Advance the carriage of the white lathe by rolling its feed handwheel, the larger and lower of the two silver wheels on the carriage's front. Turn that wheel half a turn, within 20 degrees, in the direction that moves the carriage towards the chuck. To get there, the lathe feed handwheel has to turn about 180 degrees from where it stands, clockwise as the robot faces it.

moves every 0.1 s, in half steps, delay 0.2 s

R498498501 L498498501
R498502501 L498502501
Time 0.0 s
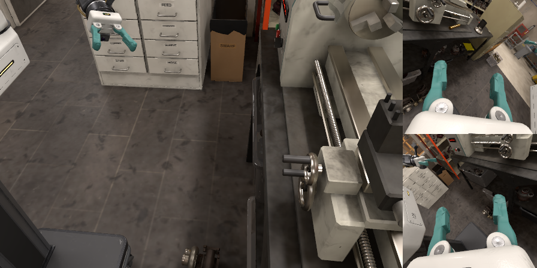C545 R419580296557539572573517433072e369499305 L449594416543529415422465449072e377523483

R498508501e500510500 L498508501e500510500
R498518501e500520500 L500518500e500520500
R500526500e501528502 L500526500e499528498
R500534500e500536500 L498534501e499536498
R498542501e499542498 L498542499e500542500
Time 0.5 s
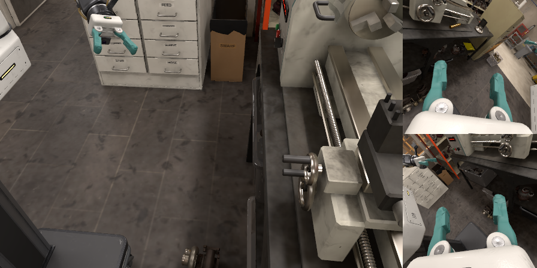C545 R419583296557539572573517433072e369501305 L449597416543529415422465449072e377525483

R498550501e500546494 L498550499e503550503
R498552501e502546493 L498552501e504552505
R498546501e501544498 L498546501e501546502
R498538501e501540502 L500538500e499540498
R498538499e501542502 L500538500e499540498
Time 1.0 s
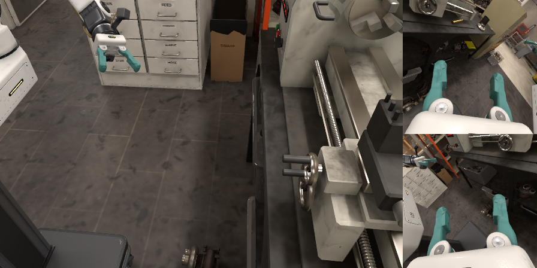C545 R419595296557539572573517433072e369513304 L449609416543529414422465449072e377537484

R499540498e500542500 L498540501e500542500
R500542500e499542498 L498542501e500542500
R498540501e500542500 L498540501e500540500
R498538501e499540502 L498538501e499540498
R498540501e500542500 L498540501e500542500
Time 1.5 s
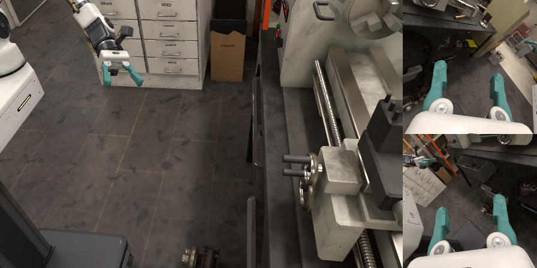C545 R419605296557539572573517433072e369524304 L449619416543529414422465449072e377549484

R498540501e500542500 L498540501e500542500
R498542501e500542500 L500542500e500542500
R498544501e500544500 L500542500e500544500
R500544500e500544500 L498544501e500544500
R500542500e500542500 L498542501e500542500
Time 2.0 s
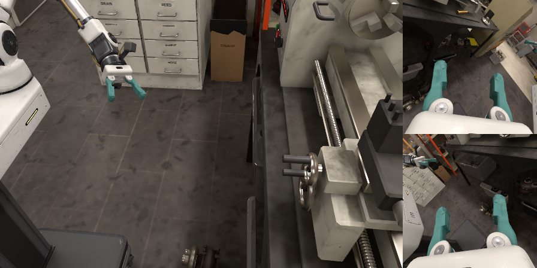C545 R419618296557539572573517433072e369535304 L449632416543529414422465449072e377560484

R498538501e501542502 L498540501e499540498
R498540501e501542502 L500540500e500540500
R498540501e500542500 L498540501e500542500
R498540501e500542500 L498540501e500542500
R498538501e500540500 L498538501e500540500
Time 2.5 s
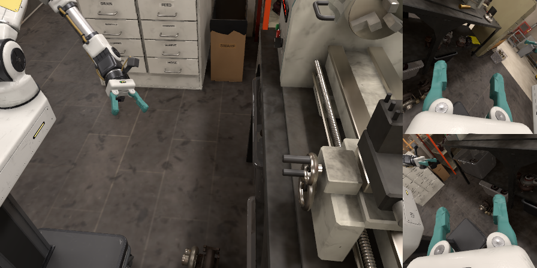C545 R419628296557539572573517433072e369546304 L449642416543529415422465449072e377571484

R500540500e500540500 L500538500e500540500
R500540500e500542500 L500538500e500540500
R498538501e499542502 L500538500e499540498
R498530501e498538507 L498532501e496534495
R498524501e498532507 L498524501e494526495
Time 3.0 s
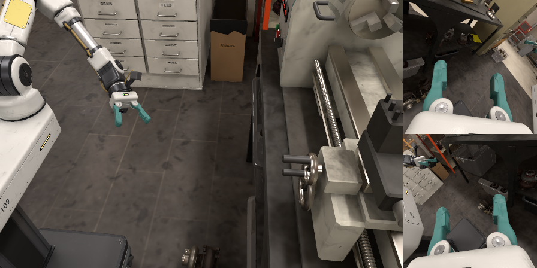C545 R419640296557539572573517433072e369558304 L449654416543529414422465449072e377582484

R500514500e499520504 L498514499e497516497
hold
hold
L502500499
L515498487501496498500
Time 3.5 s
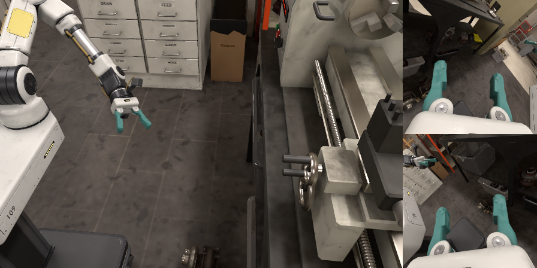C545 R419644296557539572573517433072e369564305 L449659416543529415422465449072e377588483

L534494473500490494500
L554490457501484489500
R498500501 L568486447500480487500
L570484446502480487500
L564484450503480489500
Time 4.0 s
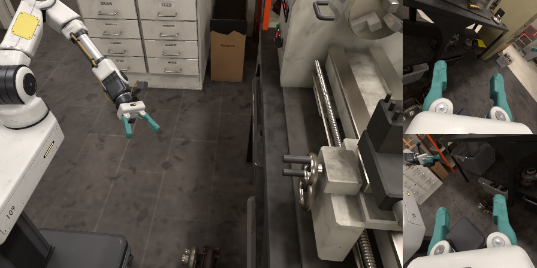C545 R419645296557539572573517433072e369564305 L456658410549528417423469444072e379594486

L561484453503480489500e515706510
L574480445502476487500e539728470
L586476439504470484500
L592476438504468484500
L590476436504468484500
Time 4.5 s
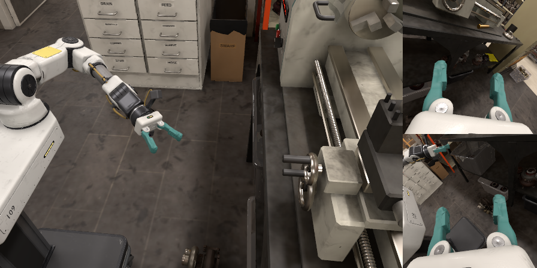C545 R419645296557540572573517433072e369564305 L477653393567522430433479429072e388638489

L586476437504468484500
L581478441504466484500
L577478444504466484500e572518404
L573476443504468484500e579478421
L573474443506468484500e583450428
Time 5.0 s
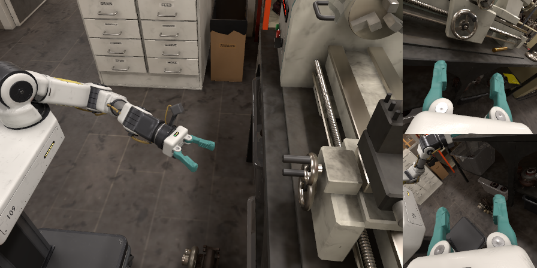C545 R419645296557540572573517433072e369564305 L501647376586514451452491413072e409665463

L569472444506468484500e579436427
L559470452504470484500e560446422
L548472457504474486500
L536478467504480491500
L524484476502486493500
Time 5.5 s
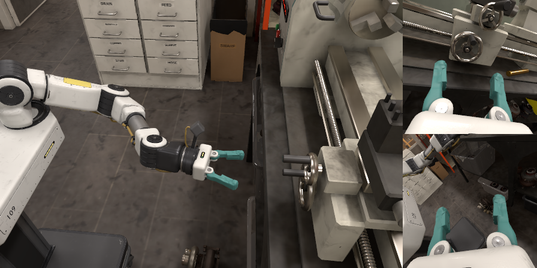C545 R419645296557539572573517433072e369564305 L520640361597504477477500403072e429653442

L511490488501492496500
hold
hold
hold
hold
hold
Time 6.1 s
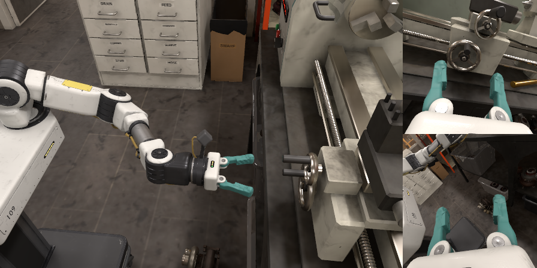C545 R419645296557539572573517433072e369564305 L525638357599500486486502401072e433649431

hold
L499496504
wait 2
L497498503
hold
L515496502500498500489
L551492502498498499500
L579490500498496499480
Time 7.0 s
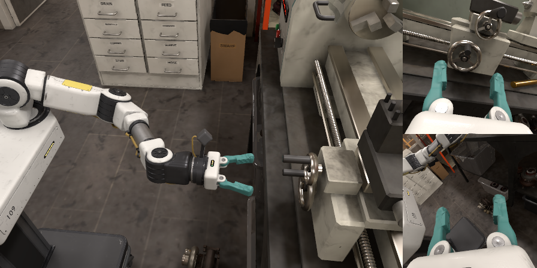C545 R419645296557539572573517433072e369564305 L525638357599500486486502401072e433649431

L589492497
L576492496498498501475
L552494499
L527494500498500501460
L511496501498500501460
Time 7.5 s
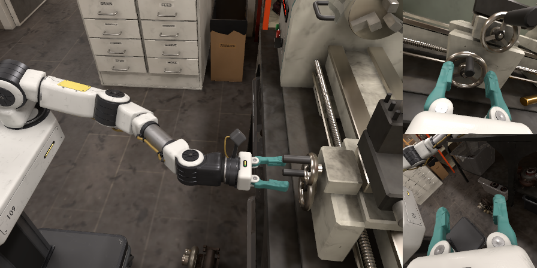C545 R419645296557539572573517433072e369564305 L542636356599500488488501401051e436640417

L501498504500500500467
L499500502
hold
hold
hold
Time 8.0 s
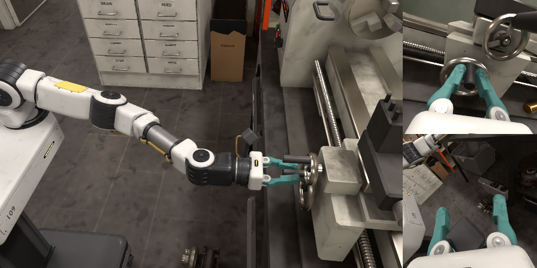C545 R419645296557539572573517433072e369564305 L548636356599500489489500401014e436637412

L498500499512500499500
L497500497524500497500
L498502492541500496500
L497504490553500495500
L497508488563500494500
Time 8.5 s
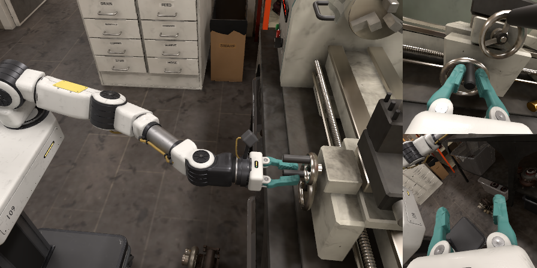C545 R419645296557539572573517433072e369564305 L548636355599500489489506401014e436636411

L497510488571502494500
L497516488575502493500
L497518490575500493500
L498520494573500493500
L497524497573500493500e497506488
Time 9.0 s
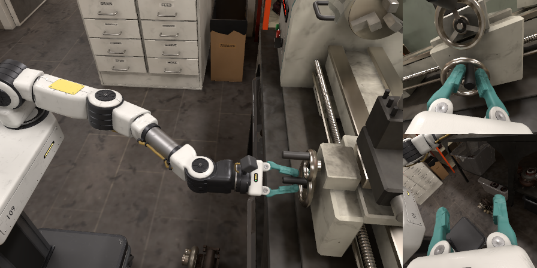C545 R419645296557539572573517433072e369564305 L547638352599499489492563423014e435633408

L498524501573500493500e495508491
L499526502574500495500e493506492
L498528509574500495500
L499528511574500495500
L501528516573500493500
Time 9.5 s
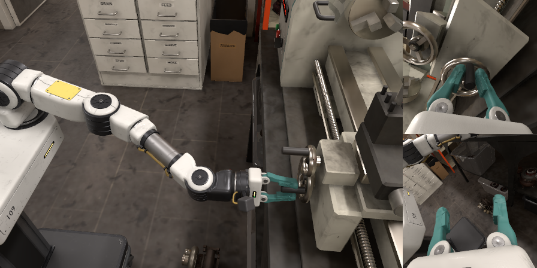C545 R419645296557539572573517433072e369564305 L547644351599499489499598481014e434633404

L499526519571500494500
L500524523573500493500
L502522527573498493500
L502520529573498493500
L501518533571498494500
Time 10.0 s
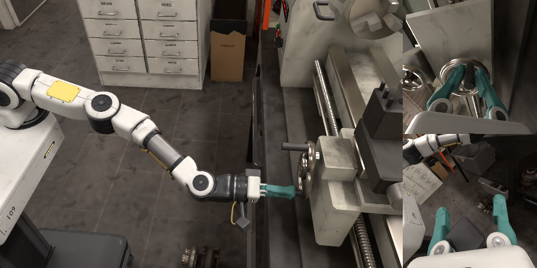C545 R419645296557539572573517433072e369564305 L548652355599499488507587548015e435634407

L502514535573498493500
L502512537571498494500
L502508537567498495500e504496522
L501504533559498495500e502490522
L502500527544500495500e504490513
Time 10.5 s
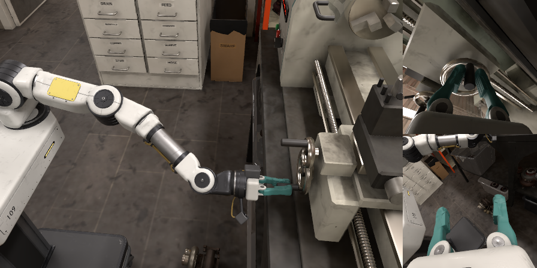C545 R419645296557539572573517433072e369564305 L548656362599499488511536592015e436632412

L500498521530500497500e504494507
L500498513516498499500
hold
hold
hold
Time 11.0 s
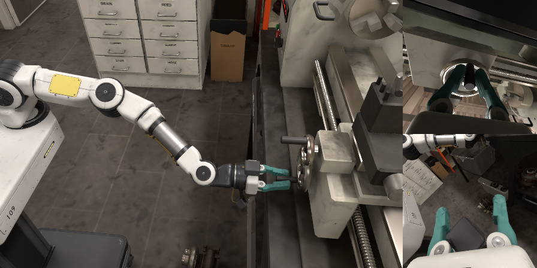C545 R419645296557539572573517433072e369564305 L549657368599500488512499599014e437630417

L499498502498500499518
hold
hold
hold
hold
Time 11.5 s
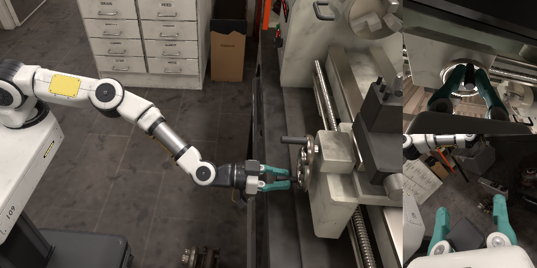C545 R419645296557539572573517433072e369564305 L549657368599499488512499599019e437630416

L497496503
L487496504500500500539
L470498505
L448498507
L424496510
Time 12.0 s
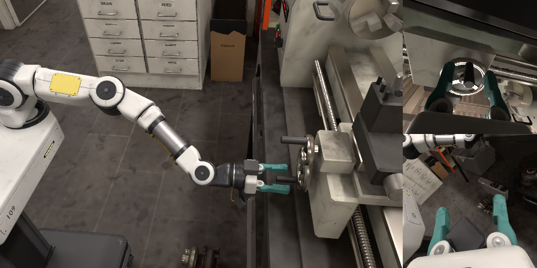C545 R419645296557539572573517433072e369564305 L548657368599499488512499599059e438629418

L407496511
L405498511
L415498510
L438498508e494486529
L462498505e497500518
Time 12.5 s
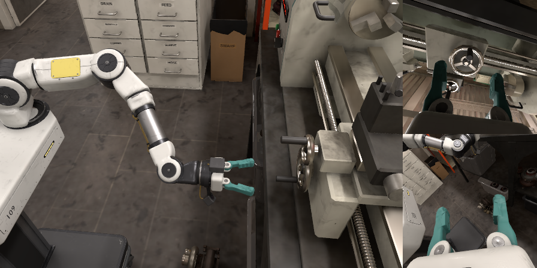C545 R419645296557539572573517433072e369564305 L528657371599500488512499599072e438618433

L482498503e498502509
hold
hold
hold
hold
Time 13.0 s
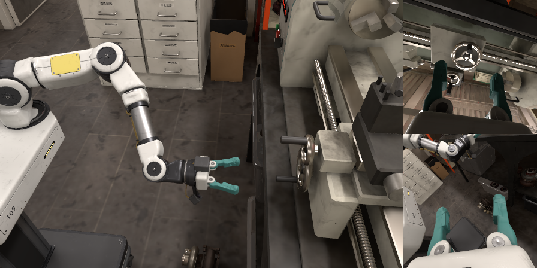C545 R419645296557539572573517433072e369564305 L519657372599500488512499599072e437616437

hold
hold
hold
hold
hold
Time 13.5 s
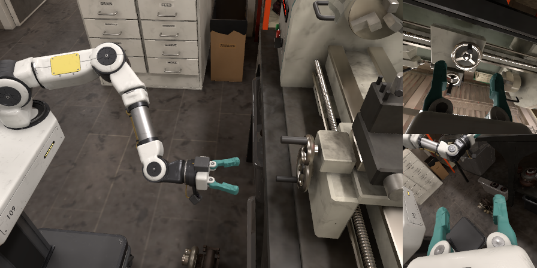C545 R419645296557539572573517433072e369564305 L519657372599500488512499599072e437617437

done
